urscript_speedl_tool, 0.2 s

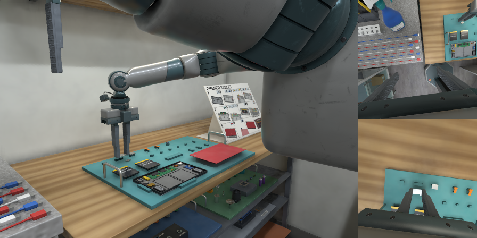R -207 299 859, 0 100 0, 69 0 72, 30. L -270 -4 411, 0 100 0, 66 0 75, 128. Base. Camera 345, 0 20 98, 100 0 0

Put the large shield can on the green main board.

speedl(in_tool([-0.260, 0.000, -0.025, 0.00, 0.00, 0.00]), a=5) # right
rq_move(199) # right
speedl(in_tool([0.000, 0.000, 0.000, 0.00, 0.00, 0.00]), a=5) # left
rq_move(0) # left
set_base([0.000, 0.000, 0.00])
